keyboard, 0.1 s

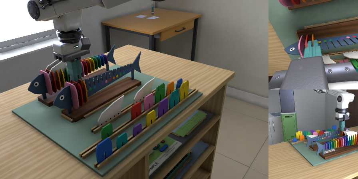R -189 339 707, 0 100 0, 65 0 76, 3. Camera 1259, -1 48 88, 100 2 0

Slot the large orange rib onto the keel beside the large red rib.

> f2 x3
